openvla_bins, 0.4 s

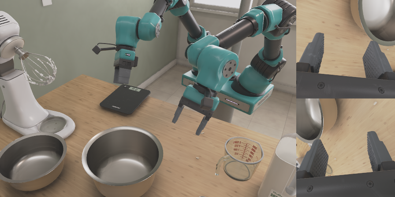R -97 -66 861, -14 99 0, -33 -4 94, 63. L 114 73 690, -40 88 25, -87 -45 19, 63. Camera 641, 0 -84 -55

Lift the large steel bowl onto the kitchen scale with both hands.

124 176 92 97 148 141 152 93 158 104 118 99 137 154
